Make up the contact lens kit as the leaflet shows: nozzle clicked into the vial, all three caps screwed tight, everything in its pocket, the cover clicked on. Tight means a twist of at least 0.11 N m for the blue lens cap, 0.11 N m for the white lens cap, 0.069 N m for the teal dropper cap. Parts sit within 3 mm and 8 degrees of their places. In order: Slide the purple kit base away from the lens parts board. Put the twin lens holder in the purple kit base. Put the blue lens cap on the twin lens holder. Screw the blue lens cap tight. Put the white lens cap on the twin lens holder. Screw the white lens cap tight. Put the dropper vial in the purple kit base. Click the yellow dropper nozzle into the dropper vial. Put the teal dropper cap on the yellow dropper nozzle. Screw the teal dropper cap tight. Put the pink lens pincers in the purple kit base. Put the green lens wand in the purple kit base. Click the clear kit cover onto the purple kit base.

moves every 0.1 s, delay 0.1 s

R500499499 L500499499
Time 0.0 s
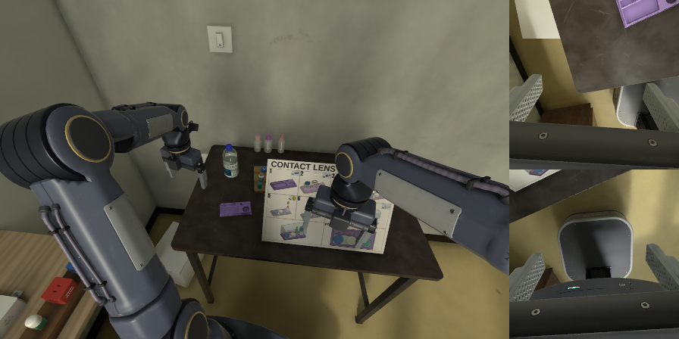C544 R543617320500600500592500460110e566532249 L444631376500600500592500460110e437540305

R500497499 L500497499
R500492499e500493500 L501492499e500493500
R501485498e500484500 L501484498e500484501
R501478498e500478500 L501477498e500478500
R500474498e500478499 L500473499e500477499
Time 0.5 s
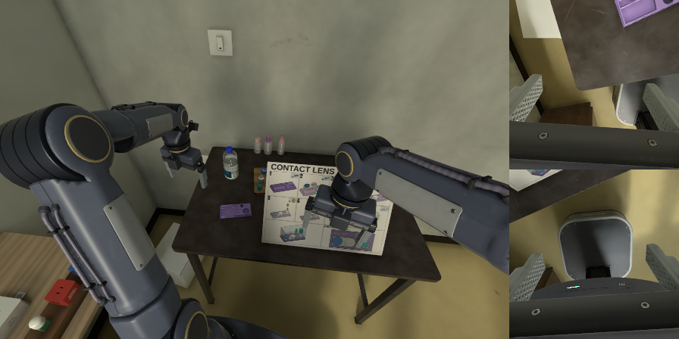C544 R543616320500600500592500460110e566533249 L445630376500600500592500460110e437541305

R500473499e500478499 L500472499e500478499
R500477499e500479500 L500476499e500479500
R501478499e500479500 L501478499e500479500
R501478499e500479501 L501478499e500479501
R500478499e500478501 L500478499e500478501
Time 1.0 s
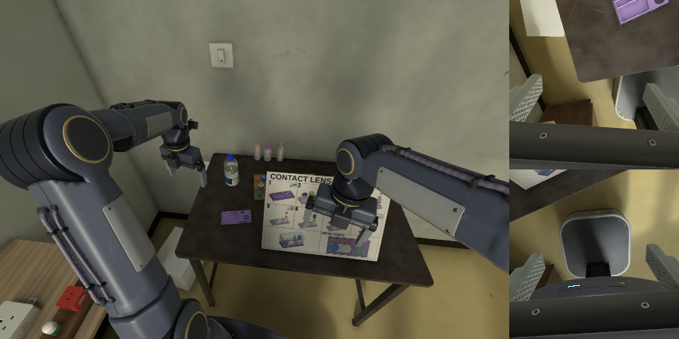C544 R543615320500600500592500460110e566533249 L445629376500600500592500460110e437541304

R500477499e500478501 L500477499e500478500
R500478498e500478500 L500478499e501478500
R501479498e500479500 L501479498e500479500
R501480499e500479501 L501480498e500479501
R501485499e500480503 L500484499e500480503
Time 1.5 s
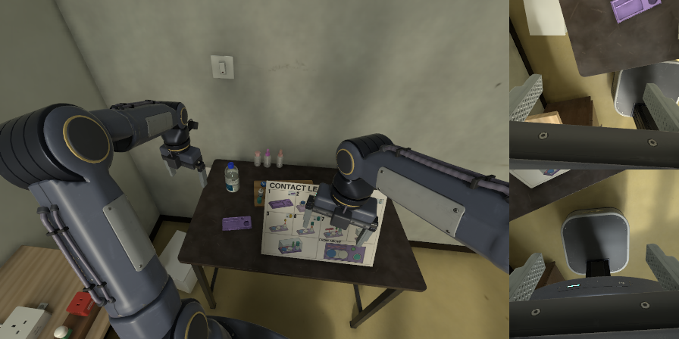C544 R543615320500600500592500460110e566533249 L445629376500600500592500460110e437541304

Re500488502
hold
hold
hold
hold
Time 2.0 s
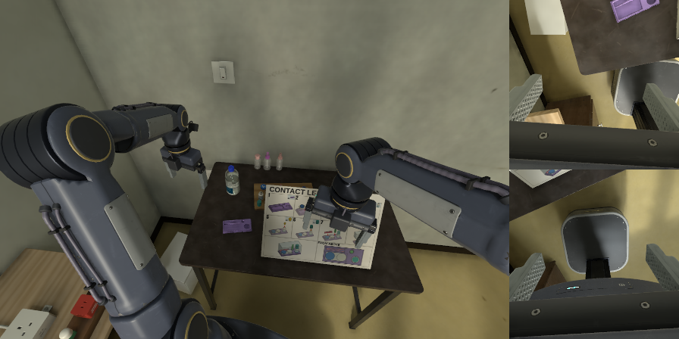C544 R543617320500600500592500460110e566532249 L444631377500600500592500460110e437540305

hold
B504498503
B512494509
B523488518
L503499500 B533483526
B542480532
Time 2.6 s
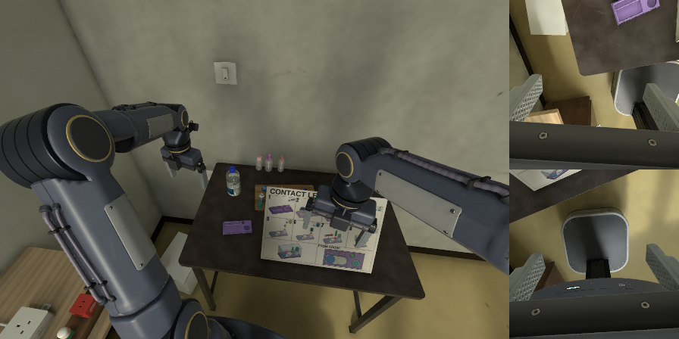C544 R543616320500600500592500460110e567532250 L445631377500600500592500460110e438540306

R501499500 B550477537
B556474543
B561471547
B563470548
B562471547
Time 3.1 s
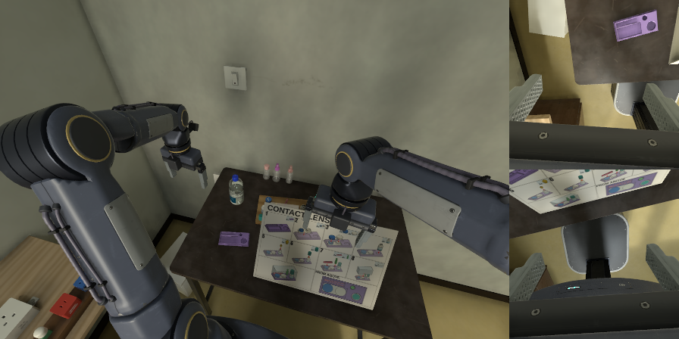C544 R543616320500600500592500460110e566532250 L445631377500600500592500460110e437540305

B559473545
B556474543
B549476538
B541480531
B533484525
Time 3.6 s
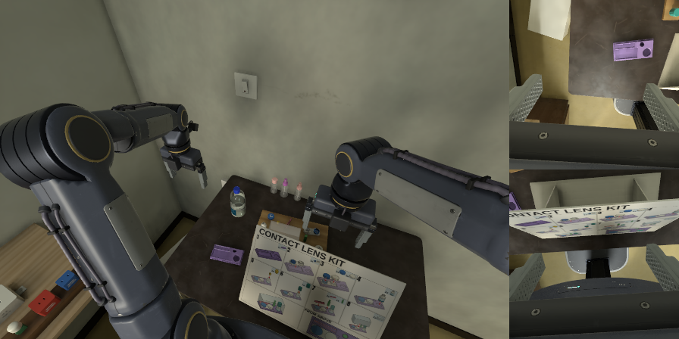C544 R542617320500600499592500460110e565532249 L444631376500600499592500460110e436540304

B522489517
B512494509
hold
hold
hold
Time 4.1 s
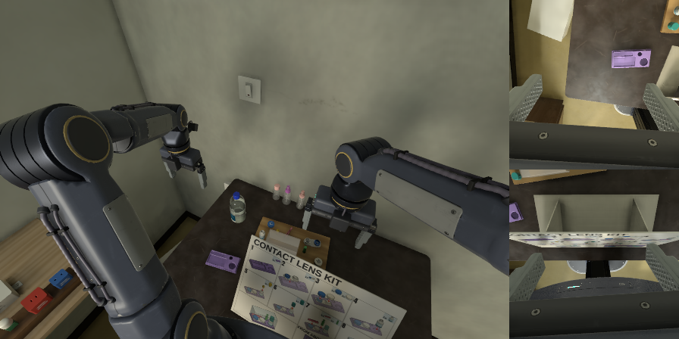C544 R542616319500600500592500460110e565532249 L444631376500600500592500460110e437540304

hold
hold
hold
hold
R508499493 L503507495500503500468
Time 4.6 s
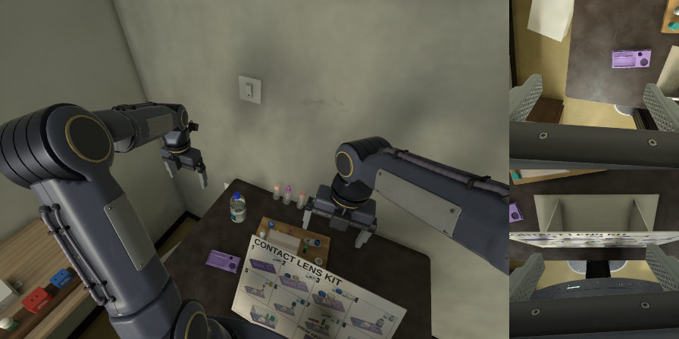C544 R543616320500600500592500460110e566532249 L445631376500600500592500460110e437540305

R518499488 L507517491500508500500
R530499481 L512530485500515500500
R537500475 L516539480500520500500
R541500473 L517544478501525500500
R541499473 L517544478501528500500
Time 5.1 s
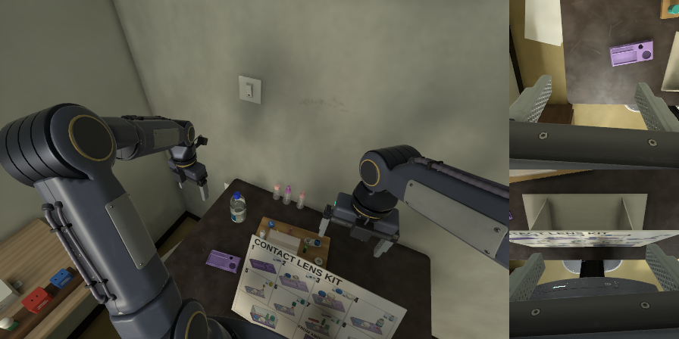C544 R553616313500600500592500460110e571531241 L449642371500600499582499443083e437541307

R541499473 L516544478500529500500
R542500472 L517546478500531500500
R541500472 L517546478500532500500
R540499474 L517544478500531500500
R540499474 L517545478500530500500
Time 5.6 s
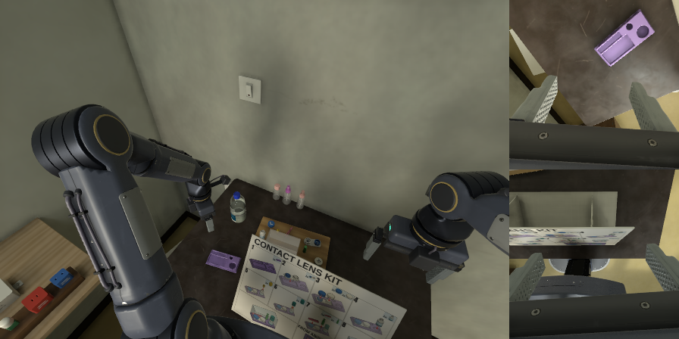C544 R575617300500600500592500460110e578532225 L457667361500600499541500409078e438547316

R540500473 L516546479501530500500
R536500475 L515546481501528500500
R531499479 L513545483500525499500
R523499485 L509541487500521500500
R515499490 L506535491500517500500
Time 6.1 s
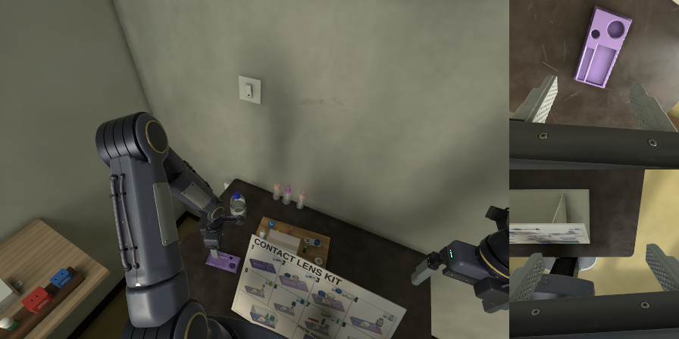C544 R594617287500600500592500460110e580534214 L465691351500600500490500400078e445559332

R507499495 L503524495501510500500
L501517498501506500500
L500508499
hold
hold
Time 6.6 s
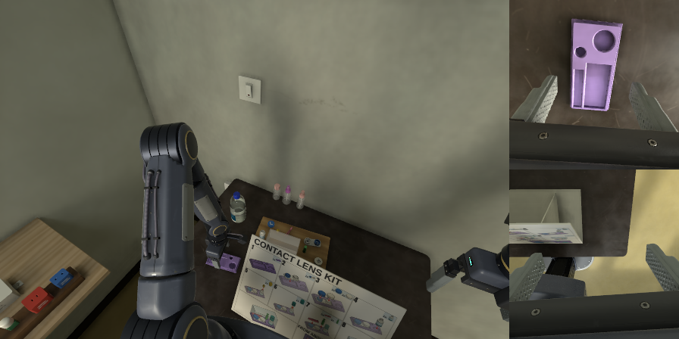C544 R598616285500600500592500460110e579535212 L467703348500600500472500404078e455568340

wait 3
R500499498
hold
hold
R499500499
hold
L500500499
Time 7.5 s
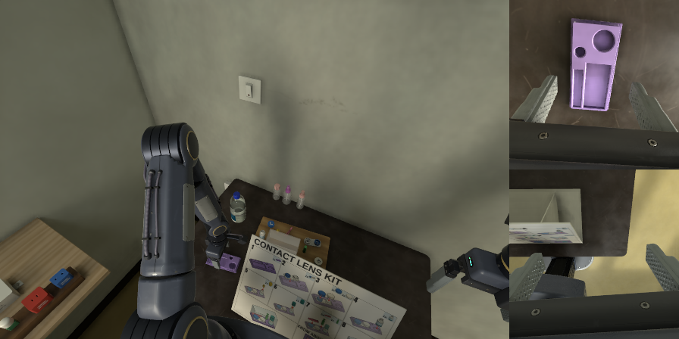C544 R598616285500600500592500460110e579535212 L467703348500600500472500404078e455568340

L500506500
L500513501
L500519501
L499521501500501499500
L500518500
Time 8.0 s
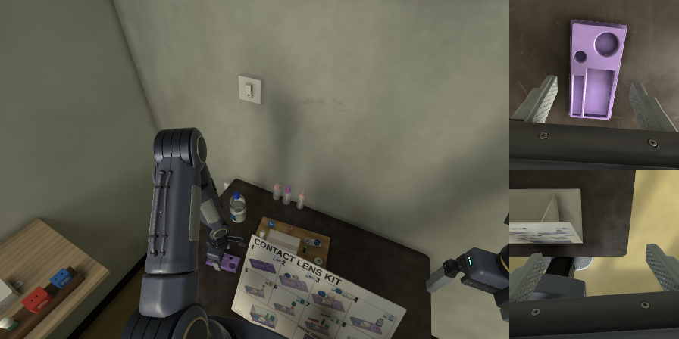C544 R598616285500600500592500460110e579535212 L467710349500600500472500404078e459572343

L499513500500500500500
hold
L500501499
hold
hold
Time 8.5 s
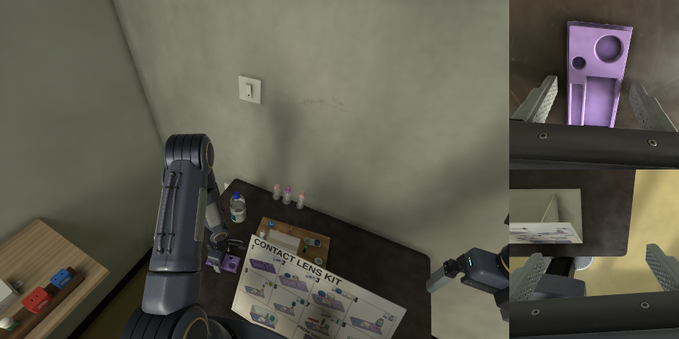C544 R598616285500600500592500460110e579535212 L467714349500600500471500404078e462577346

hold
hold
hold
hold
hold
L500499499500500500467
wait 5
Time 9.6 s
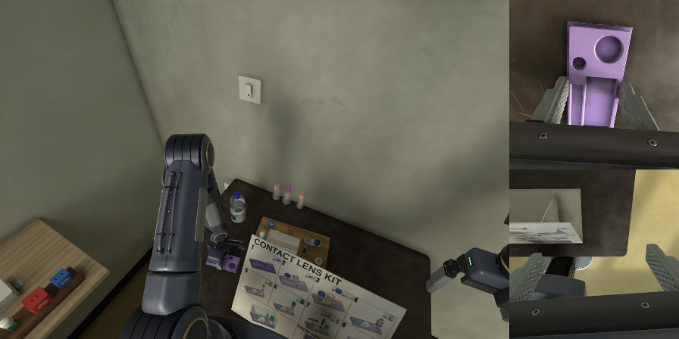C544 R598616285500600500592500460110e579535212 L467714349500600500471500404053e462577346

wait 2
L498498500
L495495502
L490494504
L485495507
L482498509
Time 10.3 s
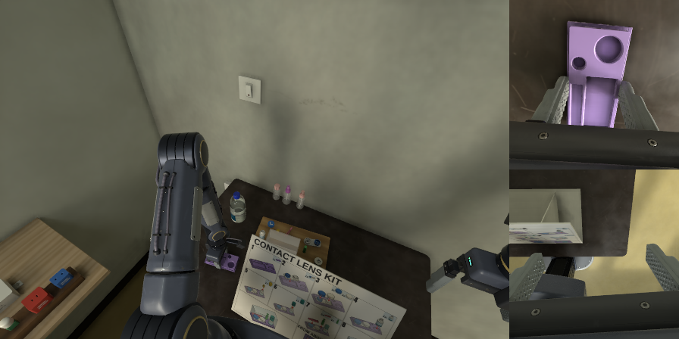C544 R598616285500600500592500460110e579535212 L465713350500600500471500404053e457576345

L482500509
L486502506
L492504504
L497504501
hold
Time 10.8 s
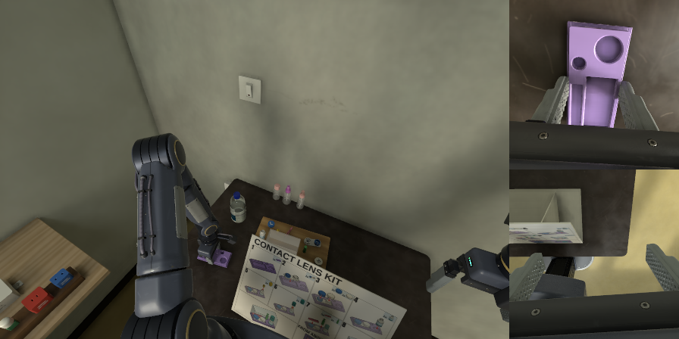C544 R598616285500600500592500460110e580535212 L458713354500600500471500404053e445578345

L500500499
hold
hold
L500500499500500500510
L500500499500500500508
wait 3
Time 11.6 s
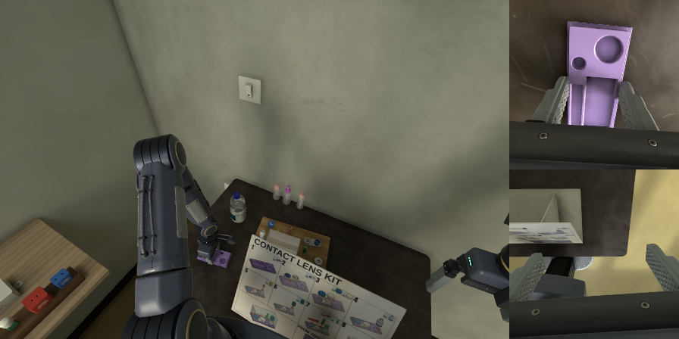C544 R598616285500600500592500460110e580535212 L458714354500600500471500404054e446578345

hold
L500494500
L500484500
L504472501
L512461504500499500500
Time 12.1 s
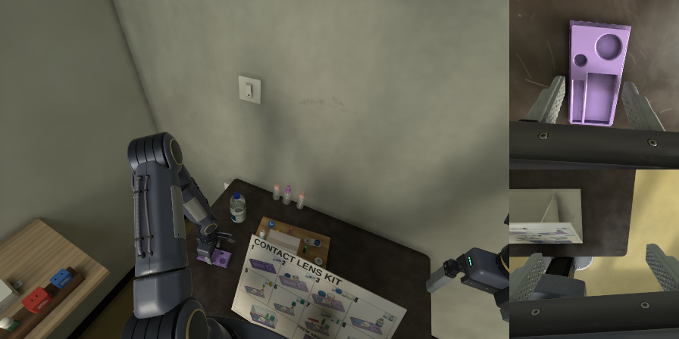C544 R598616285500600500592500460110e580535212 L458710354500600500471500404061e444576343

L523460509
L536469514500499500500
L545480518500499500500
L550489520
L549495520500499500500
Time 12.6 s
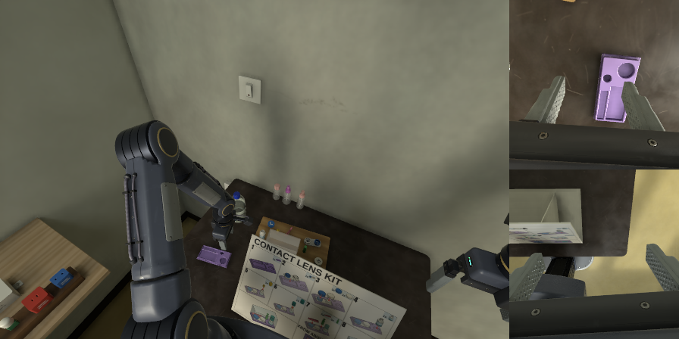C544 R598616285500600500592500460110e579535212 L474695361500600500473500404061e445566338

L550496521500498499500
L551496519
L550496517500499500500
L553496513500499500500
L553496509501498500500
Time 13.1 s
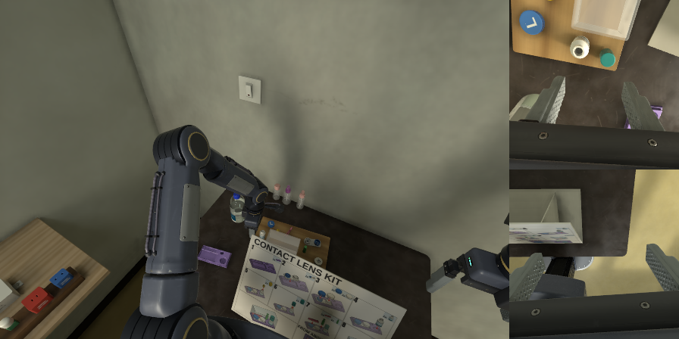C544 R598616285500600500592500460110e579535212 L501693371500600499475499403061e460572343

L554496504
L554496499500498500500e533513502
L554496495
L553496492
L554496491501499499500
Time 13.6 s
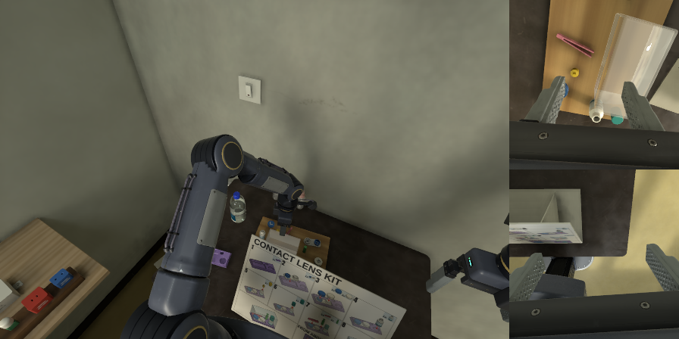C544 R598616285500600500592500460110e579535212 L529691372500600499478499402061e477578344

L554497491
L551502491500498500500
L549510491
L541520492
L527527495501499499500
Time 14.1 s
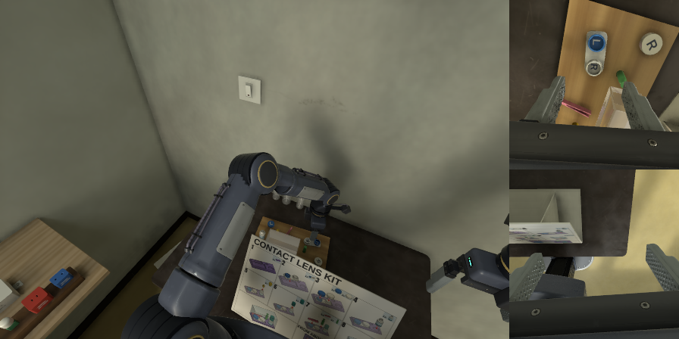C544 R598616285500600500592500460110e579535212 L556693367500600499481499402061e497587341

L513527498
L504521499
L500513499
L499505500
hold
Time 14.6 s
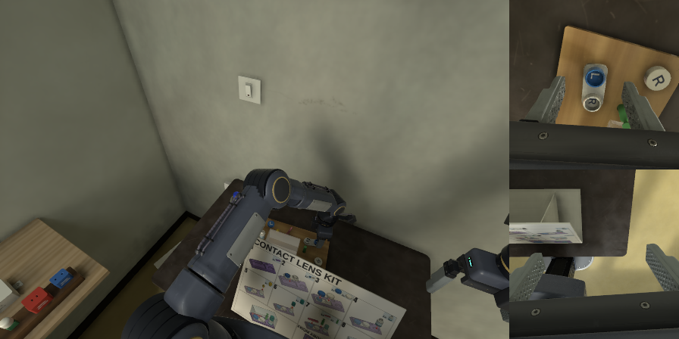C544 R598616285500600500592500460110e579535212 L562704366500600500482500402061e505598340

hold
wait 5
L498503499500500500475
L498508498
L498512498500501500500
L498513499
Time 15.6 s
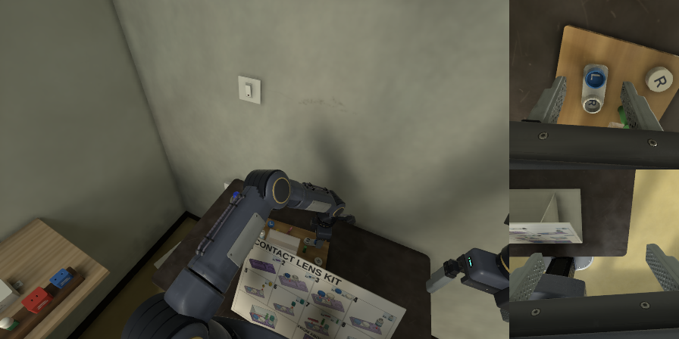C544 R598616285500600500592500460110e579535212 L561706366500600500482500402051e505599340

L498511499
L499507500500500500500
hold
hold
L500499499
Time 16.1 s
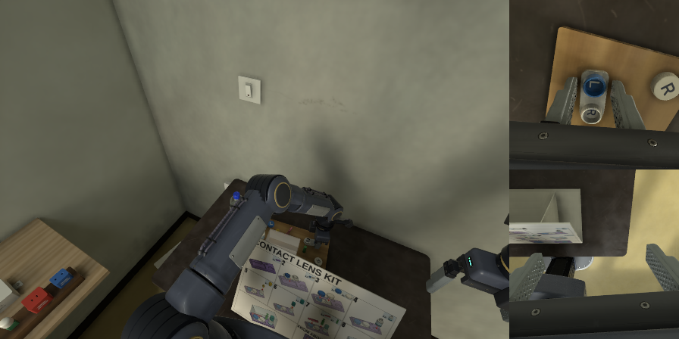C544 R598616285500600500592500460110e579535212 L561711366500600500481500402036e506603340

hold
hold
hold
L499499500500500500478
hold
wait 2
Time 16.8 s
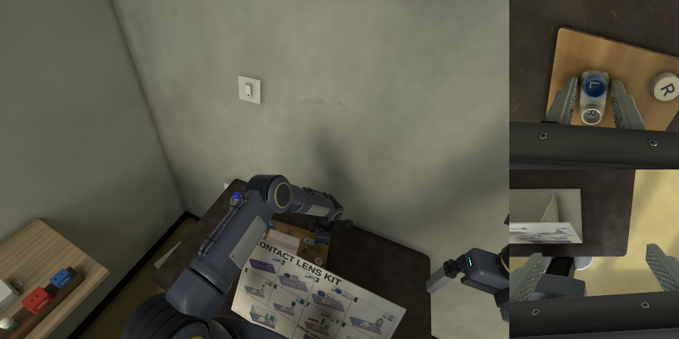C544 R598616285500600500592500460110e579535212 L561711366500600500481500402029e506603340

hold
hold
L499494499500499500500
L499485499500496500500
L499471500500490500500
L498457500500483500500
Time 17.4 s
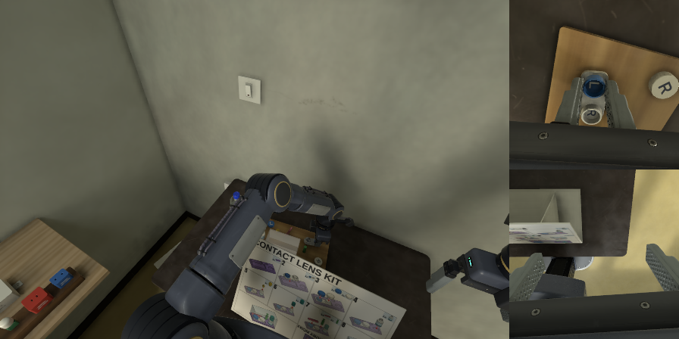C544 R598616285500600500592500460110e579535212 L561708366500600500483500401023e506601340

L491450501500477500500
L481451502500474500500
L468463504499472500500e474464500
L456477506499470500500e469469502
L448491508499468500500e470476502
